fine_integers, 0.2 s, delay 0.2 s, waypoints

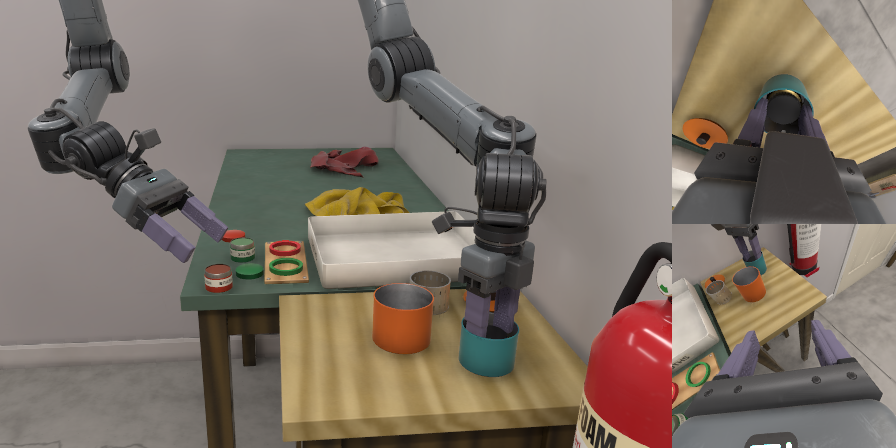R 356 6 156, 39 74 -54, 88 -47 0, 74. L 462 405 56, 0 0 -100, 50 -87 0, 47. Base. Camera 1159 114 464, -94 10 -34, 10 99 1
35628,648,15622,-20555,-12333,-11144,7378,46157,40466,5621,30335,8149,-9,4695,0,0,0

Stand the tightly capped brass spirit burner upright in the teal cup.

35593,671,15620,-20554,-12333,-11144,7378,46159,40505,5424,30332,8163,-1,5195,-14,25,1
